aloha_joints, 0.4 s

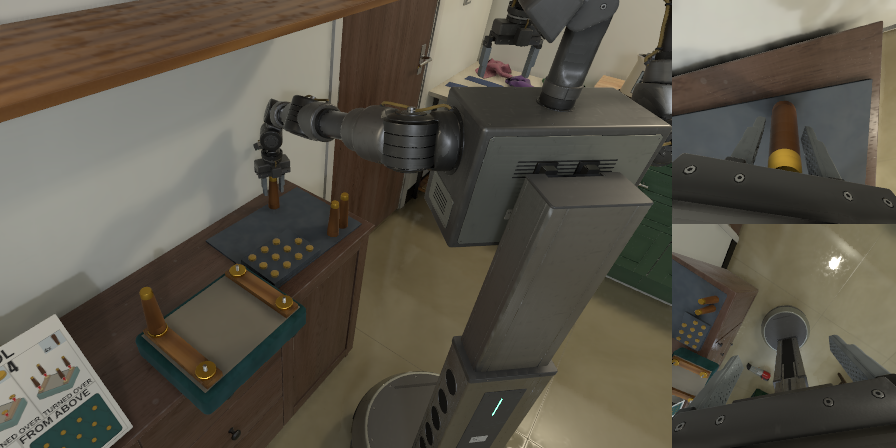R joints 159 8 -123 113 -40 55 -160, 381 -70 581, 0 0 -100, 0 -100 0, 110. L joints 73 30 -113 24 -62 21 110, 601 516 79, 0 0 -100, 31 -95 0, 47. Torso joints 876. Base. Camera -652 525 970, 76 -14 -64, -14 -99 6
[1.273, 0.529, -1.969, 0.413, -1.082, 0.375, 1.922, 0.43, 2.781, 0.144, -2.142, 1.976, -0.701, 0.962, -2.790, 1.00, 0.876, 0.000, 0.000, 0.000]

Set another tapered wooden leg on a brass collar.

[1.270, 0.525, -1.970, 0.402, -1.087, 0.380, 1.916, 0.06, 2.782, 0.143, -2.141, 1.976, -0.701, 0.963, -2.788, 1.00, 0.876, 0.000, 0.000, 0.000]
